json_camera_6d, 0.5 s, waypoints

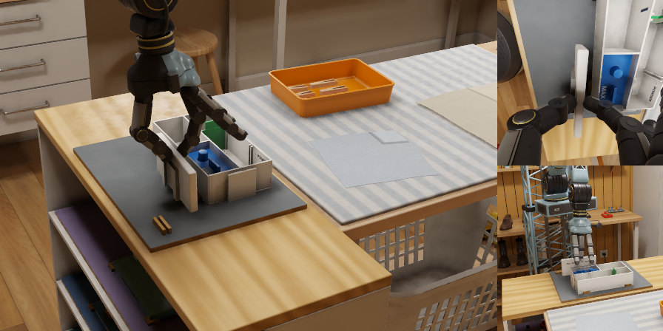R -128 -31 1386, 11 89 44, 89 -29 35, 8, tips 0 -17 175, 30 119 162, 0 14 177, -30 113 166. Camera 755, 2 -88 -48
{"arm": {"position": [-0.128, -0.031, 1.386], "rotation": [-0.434, -0.355, 0.828, 0.893, -0.286, 0.346], "gripper": 0.008, "thumb": [0.000, -0.017, 0.175], "index": [0.030, 0.119, 0.162], "middle": [0.000, 0.014, 0.177], "ring": [-0.030, 0.113, 0.166]}}

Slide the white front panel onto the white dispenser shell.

{"arm": {"position": [-0.109, -0.086, 1.354], "rotation": [0.040, -0.394, 0.918, 0.997, -0.044, -0.063], "gripper": 0.000, "thumb": [0.000, 0.008, 0.163], "index": [0.030, 0.104, 0.172], "middle": [0.000, -0.024, 0.155], "ring": [-0.030, 0.108, 0.169]}}
